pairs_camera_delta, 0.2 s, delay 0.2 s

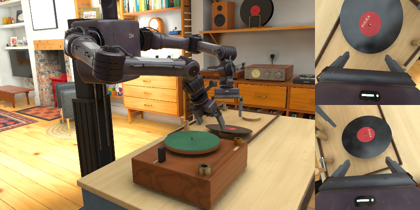R 219 78 1132, 43 75 51, 62 16 -76, 110. L 323 43 1298, 1 100 0, -99 1 17, 110. Base. Camera 1202, -5 -97 -24

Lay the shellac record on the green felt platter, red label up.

R: position x=+0 y=+0 z=+2 | L: position x=+0 y=+0 z=+2 rotation rx=+0.1 ry=+0.0 rz=+0.1 | base forward=+0 left=+0 turn_left=+0.0
